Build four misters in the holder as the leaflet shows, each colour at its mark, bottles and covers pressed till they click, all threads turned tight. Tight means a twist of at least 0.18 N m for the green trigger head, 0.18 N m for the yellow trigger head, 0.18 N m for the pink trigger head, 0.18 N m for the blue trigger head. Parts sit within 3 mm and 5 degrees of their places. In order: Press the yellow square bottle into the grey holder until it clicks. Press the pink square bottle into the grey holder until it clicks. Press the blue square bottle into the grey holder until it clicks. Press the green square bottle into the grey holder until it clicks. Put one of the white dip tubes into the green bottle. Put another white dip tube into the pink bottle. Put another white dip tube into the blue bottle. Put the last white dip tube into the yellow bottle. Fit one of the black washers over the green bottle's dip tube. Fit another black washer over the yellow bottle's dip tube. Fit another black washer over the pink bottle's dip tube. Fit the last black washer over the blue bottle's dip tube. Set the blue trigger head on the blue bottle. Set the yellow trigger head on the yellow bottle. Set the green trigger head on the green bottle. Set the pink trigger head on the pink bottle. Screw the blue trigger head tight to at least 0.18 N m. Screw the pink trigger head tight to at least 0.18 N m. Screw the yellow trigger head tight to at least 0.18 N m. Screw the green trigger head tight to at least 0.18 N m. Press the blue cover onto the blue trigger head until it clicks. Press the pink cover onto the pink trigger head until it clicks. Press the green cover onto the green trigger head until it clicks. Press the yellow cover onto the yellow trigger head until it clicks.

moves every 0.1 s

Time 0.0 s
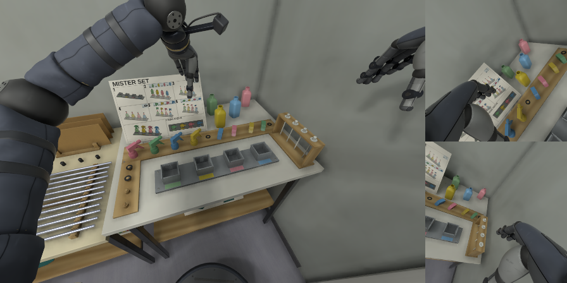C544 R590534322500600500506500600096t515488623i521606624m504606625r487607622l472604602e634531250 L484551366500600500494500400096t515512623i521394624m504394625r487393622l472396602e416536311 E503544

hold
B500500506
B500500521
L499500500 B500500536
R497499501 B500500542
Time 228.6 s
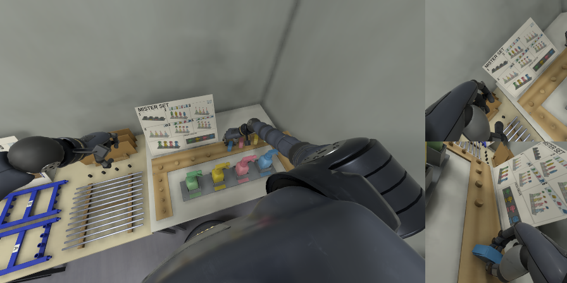C556 R528695375500600500403500522021t515525625i524561626m506561626r490540566l479539559e577610308 L417612311500600500505500400025t516480606i517426607m506456574r490460566l479461559e369558221 E469556

Rt504534487i497487494m499485493l501500497
Rt504533487i498485494m499484492r500500497
Ri498484494m499483492r500500497l501501497
Rr500500497
Rr500500497l500500498
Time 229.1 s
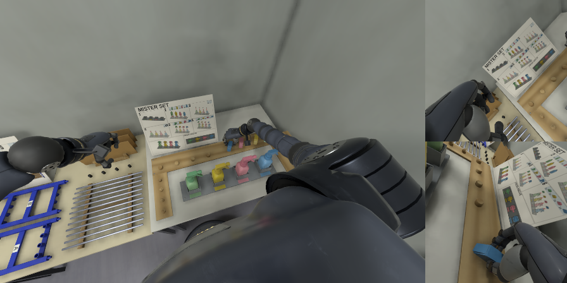C556 R528695375500600500403500522018t515528624i524561625m505560625r490540561l479540555e577610308 L417612310500600500505500400025t516480606i517426607m506456574r490460566l479461559e369558221 E469556

R501493499t504532487r500500497l500500498
R503482499500501500500
R511472494500507498500r500501498l500501498
R520467486499513497500
R526466480498517497500
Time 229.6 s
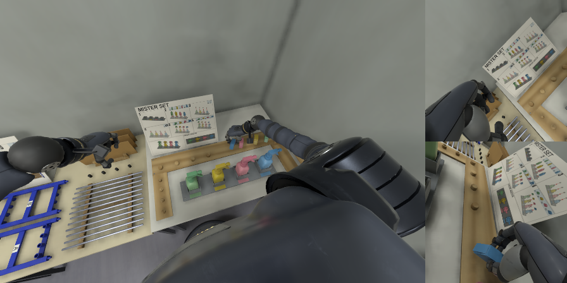C556 R533684372503600500405503532018t515528624i524561625m505560625r490541558l479540552e591604304 L417612310500600500505500400025t516480606i517426607m506456574r490460566l479461559e370558221 E469556

R528467479498519497500r499501499l500501499
R528469480497519497500
R527470480497519497500
R527470480497519497500r500501499e532461487
R528470480496519497500e527463486
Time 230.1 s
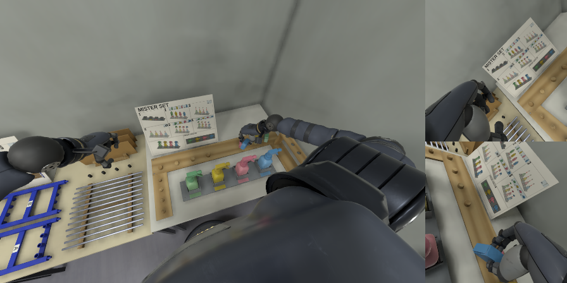C556 R548667360508600494423510563018t515528624i524561625m505560625r490542557l478541551e613584296 L417612310500600500505500400025t516480606i517426607m506456574r490460566l479461559e369558221 E469556

R528470480496519497500e523465484
R528471480496519497500e520473477
R529471481495519498500e516487467
R530471481495519498500e510506455
R531474481496519497500e502522449
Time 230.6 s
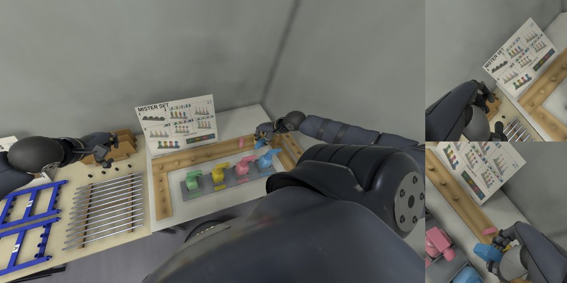C556 R563651350507598484449517584018t515528624i524561625m505560625r490542556l478541551e623575280 L417612310500600500505500400025t516480606i517426607m506456574r490460566l479461559e369558221 E469556

R531480481496519497500e495528451
R524494484496515498500e491528463
R514510490497509499500e490522479
R507514496498504500500e493513492
hold
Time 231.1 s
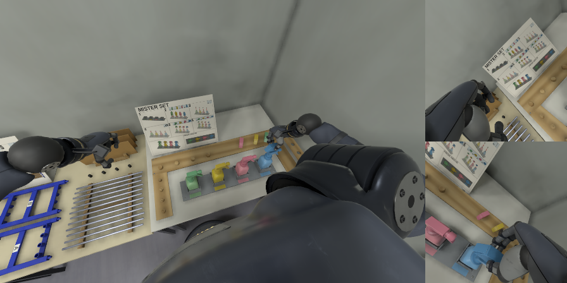C556 R573649343506597478469522592018t515528624i524561625m505560625r490542556l478541551e619586263 L417612311500600500505500400025t516480606i517426607m506456574r490460566l479461559e369558221 E469556

hold
hold
hold
hold
R500502500501498500500
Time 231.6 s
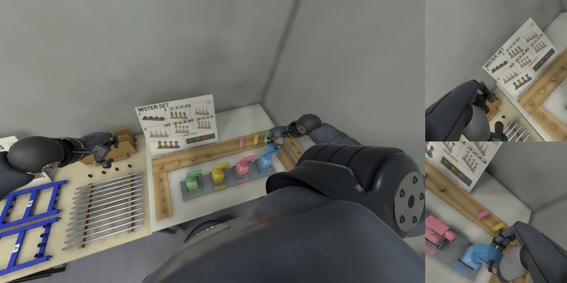C556 R573649343506597478469523592018t515528624i524561625m505560625r490542556l478541551e619586263 L417612311500600500505500400025t516480606i517426607m506456574r490460566l479461559e369558221 E469556

R500504500502497501500
R500505499501498501500
R500505497t503532487i497483494m500484492r500501499
R501503495
R502501493
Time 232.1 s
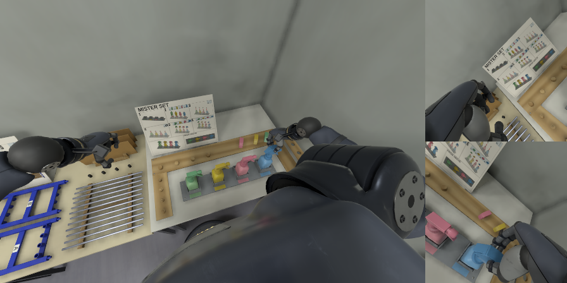C556 R573651342505598479466521592018t515528624i523561626m505560625r490543556l478541551e619587261 L417612310500600500505500400025t516480606i517426607m506456574r490460566l479461559e369558221 E469556

R502500495502499501500
R501501495504499501500
R501501495507500502500
R502502494509500503500e490512473
R502503495510500503500e486515471
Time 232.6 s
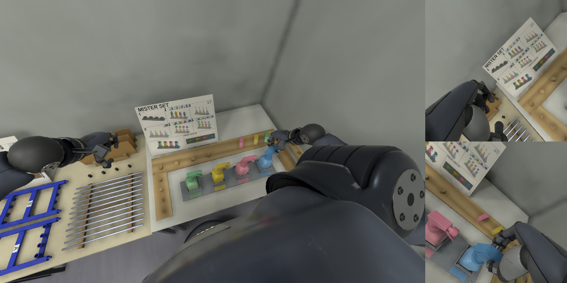C556 R574651340502599490465510593018t515529624i523562626m505561625r490543556l478541551e617589252 L417612310500600500505500400025t516480606i517426607m506456574r490460566l479461559e369558221 E469556

R501504497509500502500e486514476
R500504498506500501500t502531487e490509483
R500504499504500501500
R500502500503500501500
hold
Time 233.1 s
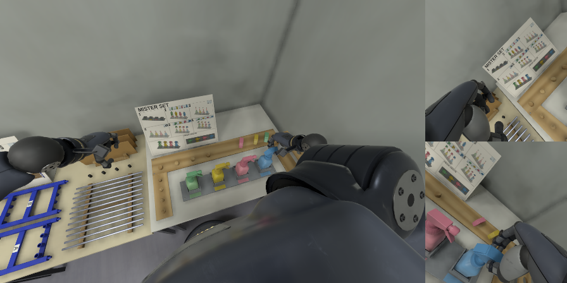C556 R574653340499600501465499594018t515528624i523561626m505560625r490543556l478541551e612594244 L417612310500600500505500400025t516480606i517426607m506456574r490460566l479461559e369558221 E469556

hold
R500506500500502500500t503535485i498481492m500482491
R500513500500505500500t503537484i498480492m500481491
R500515500500506500500t503537483i497480491m500481490
R500513500500505500500
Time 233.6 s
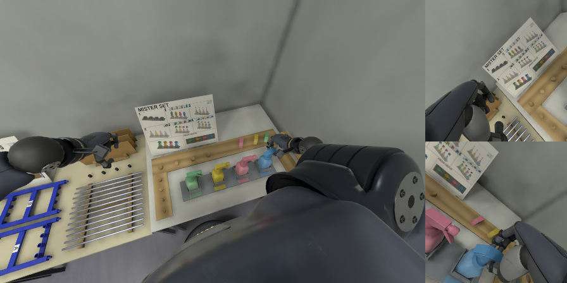C555 R573656341499600502471497596017t513528624i523560625m503560625r490543556l478541551e609597243 L417612311500600500505500400025t516480606i517426607m506456574r490460566l479461559e370558221 E469556

R501513499499503500500
Rt508539483i499483493
hold
hold
R503506499t506531489i499487495m505486493
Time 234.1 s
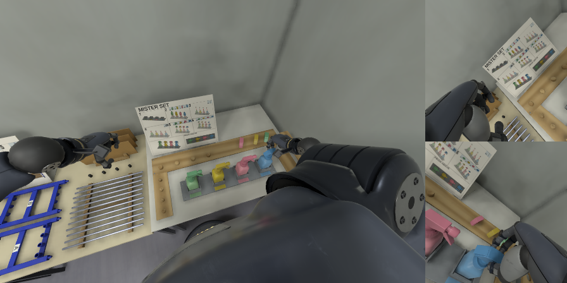C555 R573657341499600503473497596017t512527624i523559625m500559624r490543556l478541551e608599243 L417612311500600500505500400025t516480606i517426607m506456574r490460566l479461559e370558222 E469556

R502501499t501511498i499495499m502495499
R502498500t499499500i499500500m499500500
R501495500t498498500i499501500m497501500
R501486499t499497499i499503499m498503499
R500475500500499500500t499497499i500504499m498503499
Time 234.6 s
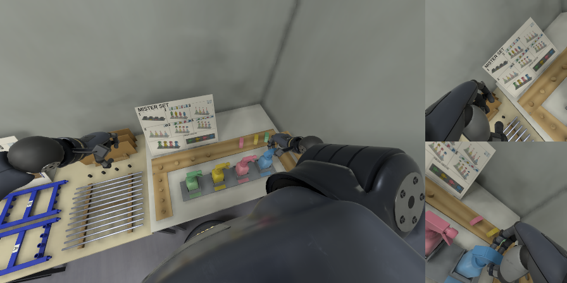C556 R573654340499600501473498596023t511524624i522562625m500562625r490543556l478541551e609597242 L417612310500600500505500400025t516480606i517426607m506456574r490460566l479461559e369558221 E469556

R496467506500495499500t502490500i500514500m499514500r500498504l500499502
R491467513501490498500t502489501i501517501m501517501r500499504l501498505
R487486519501485497500t503492501m504514501r500498507l500499504
R485509522501483497500i501506500m504507500
R484522524501482497500i501502500m504502500r500500504l500500502
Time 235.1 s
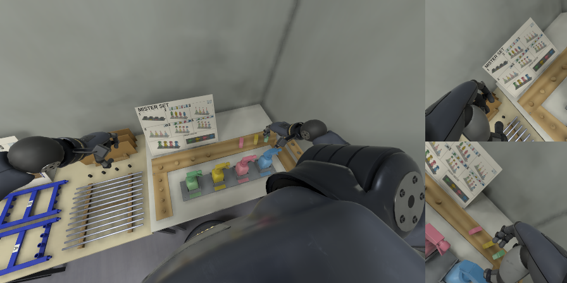C556 R569644348503600503454499589052t514513625i523580625m503580626r490540562l478540556e616591255 L417612311500600500505500400025t516480606i517426607m506456574r490460566l479461559e369558221 E469556

R484527523501481497500m503501500r500500502
R484528523502481498500r500500502
R484528523503481498500r500500502l500500502
R484529523503481498500m501500500
R484529523503481498500r500500501
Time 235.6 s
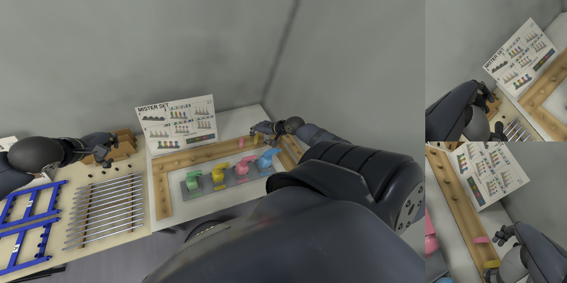C556 R560660361506600508425500567053t515513625i524580625m506581626r490541566l478540558e616589278 L417612311500600500505500400025t516480606i517426607m506456574r490460566l479461559e369558221 E469556

R484529523503481498500l501500501
R485528523503481498500
R485528523504481498500l501499501
R484529522504481499500
R484529522503482499500
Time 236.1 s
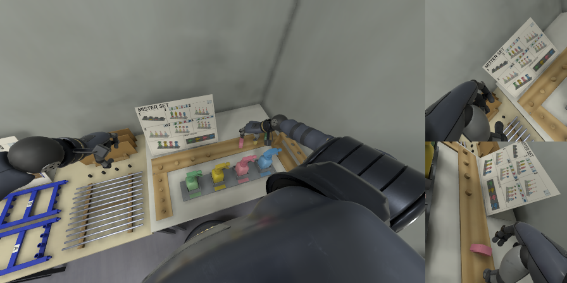C556 R552676374506599515407500536053t515513625i524580625m506581626r490540566l479539560e604597295 L417612310500600500505500400025t516480606i517426607m506456574r490460566l479461559e369558221 E469556

R485529521503483499500
R488526516503486499500
R492520509503491500500
R496511504502496500500
hold
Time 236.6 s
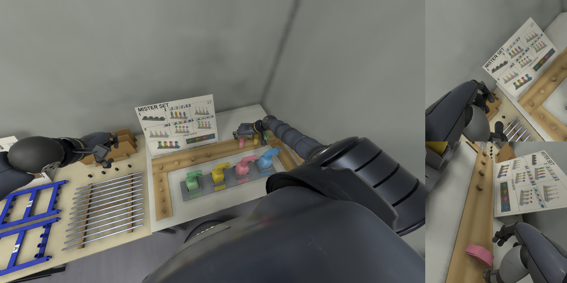C556 R546687381503598520401500516053t515513625i524580625m506581626r490540566l479539560e590606303 L417612310500600500505500400025t516480606i517426607m506456574r490460566l479461559e370558221 E469556

hold
hold
R501507500t500504500i500496500m500495500
R500515500t500505500i500495500
R500517500i500495500m500494500
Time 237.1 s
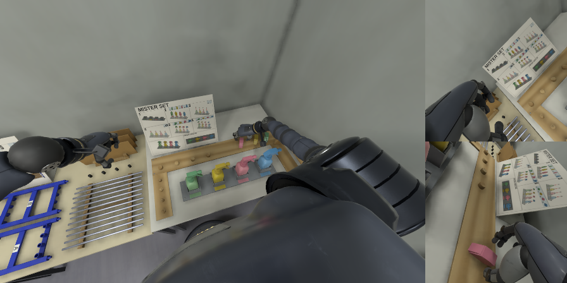C556 R546691381503598521401500516047t515515625i524577625m506577626r490540566l479539560e587608303 L417612311500600500505500400025t516480606i517426607m506456574r490460566l479461559e369558221 E469556

R500515500t500504500i500495500m500494500
R500509499t500504500i500495500m500494500
Rt500504500i500495500m500494500
Rt500505500i500495500m500494500
Rt500505500i500495500m500494500
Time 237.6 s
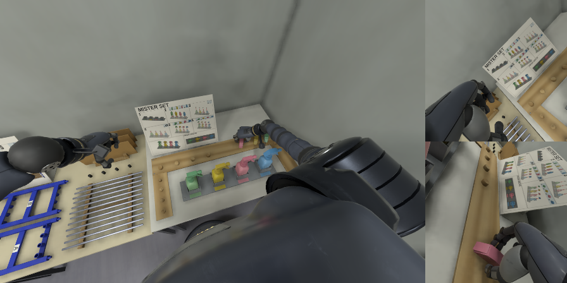C556 R546695381503598521401500516033t515521625i524569625m506568626r490540566l479539560e584609304 L417612311500600500505500400025t516480606i517426607m506456574r490460566l479461559e369558221 E469556

Rt500505500i500495500m500494500
Rt500505500i500495500m500494500
Rt500505500i500495500m500494500
Rt500501500i500495500m500499500
Ri500495500
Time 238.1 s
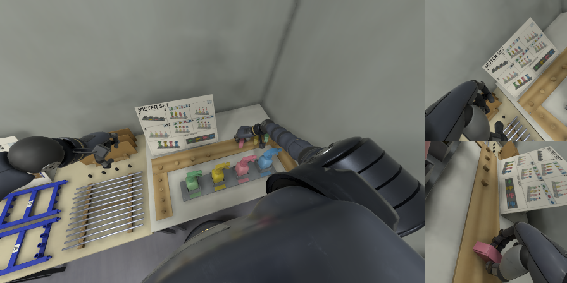C556 R546695381503598521401500516021t515526625i524563626m506561626r490540566l479539560e584609304 L417612310500600500505500400025t516480606i517426607m506456574r490460566l479461559e369558221 E469556

Rt501514496i499495498m500493496r500500499l500500499
Rt503527491i498491496m499487494r500500497l500500497
Rt504536486i497486494m499483492
Rt504534486r500500497l501500497
R500500500t503532487r500500497l501501497
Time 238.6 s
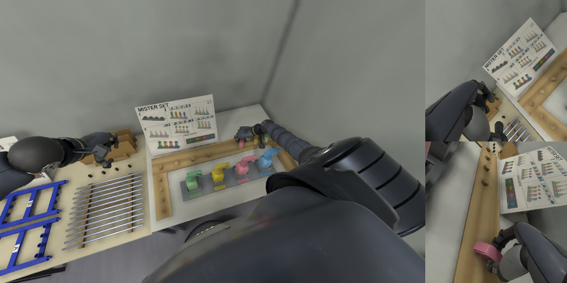C556 R546695381503598521401500516018t515529624i523562625m507561625r490540563l479539557e584609303 L417612310500600500505500400025t516480606i517426607m506456574r490460566l479461559e369558221 E469556

R500498500r500500497
R500490500r500500497l500500498
R500479499500501500500r500500497l500500498
R500467493499505499500
R499461485499510498500
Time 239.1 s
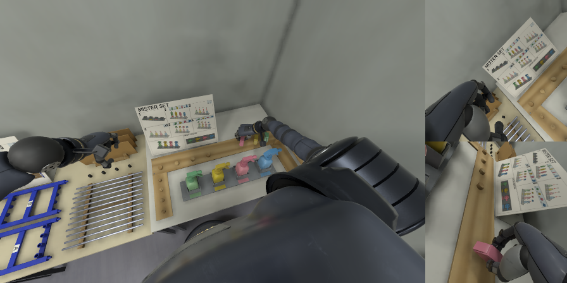C556 R547686380505598520402501519018t515529624i523562625m508561626r490540559l479540553e592605301 L417612310500600500505500400025t516480606i517426607m506456574r490460566l479461559e370558221 E469556

R497464478499514497500r500501498l500501499
R495471473498516497500
R494476472498517497500
R493479473498518497500r499501499l500501499e514496480
R494480473497518497500e508505476
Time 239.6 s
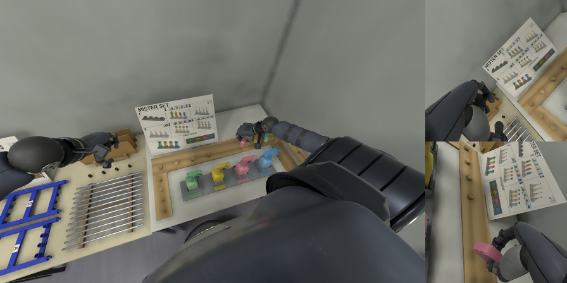C556 R544671366516598515412508546018t515529624i523562625m508561626r490541557l478541552e607596292 L417612310500600500505500400025t516480606i517426607m506456574r490460566l479461559e369558221 E469556

R496480473497519497500
R497479473497519497500m498482491r500502499
R496479473497518497500
R496480474497518497500
R496480474497518498500
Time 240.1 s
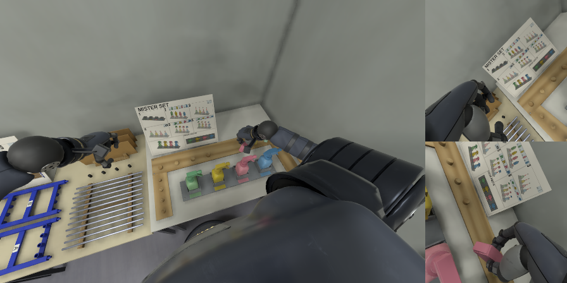C556 R543659351524597503433514573018t515529624i523561625m510561625r490543556l478541551e607601280 L417612311500600500505500400025t516480606i517426607m506456574r490460566l479461559e369558221 E469556

R497480474496518498500
R497480473496518497500
R496482474496517498500
R496485476496516498500
R497493481496512498500
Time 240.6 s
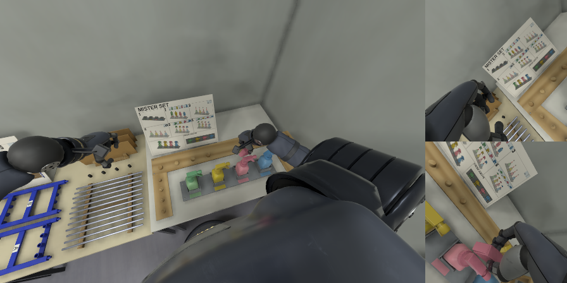C556 R541649337526596489461521590018t515529624i523561625m510561625r490543556l478541551e603607273 L417612311500600500505500400025t516480606i517426607m506456574r490460566l479461559e369558221 E469556

R498500488497508499500
R499502495
R499501498499501500500
hold
hold
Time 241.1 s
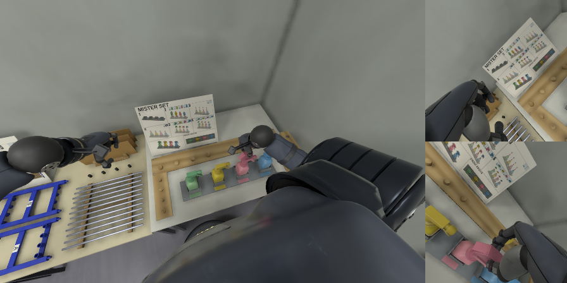C556 R540648333525596485468523592018t515529624i523561625m510561625r490543556l478541551e601609272 L417612310500600500505500400025t516480606i517426607m506456574r490460566l479461559e369558221 E469556

R500500500501501499500t504532487i499486495m495481491
R500500500502502499500
R500502500502502499500
R501504499m503486494
R501505499501501500500
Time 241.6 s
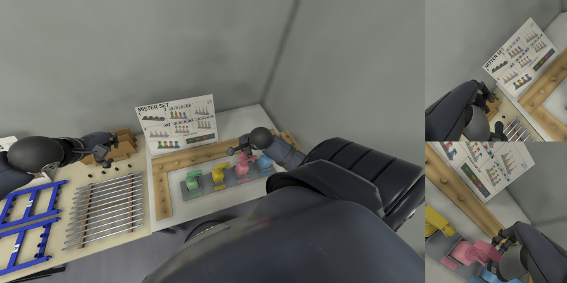C556 R541649333527595486471522593017t518528624i525562625m502558625r490543556l478541551e600610271 L417612310500600500505500400025t516480606i517426607m506456574r490460566l479461559e370558221 E469556

R500505498t500533486
R501503495
R502501493t500531487m500485492
R502500494502500500500
R501501495504500501500
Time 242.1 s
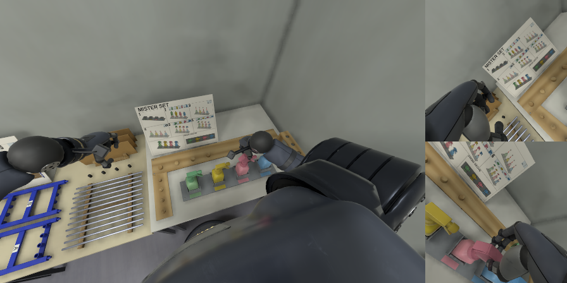C556 R541651331526596488471519594017t516530624i525562625m505560626r490543556l478541551e601609267 L417612310500600500505500400025t516480606i517426607m506456574r490460566l479461559e370558221 E469556

R501501495507500502500
R502502495509500503500
R501503495510500503500
R501504497509500502500
R501504498506500502500
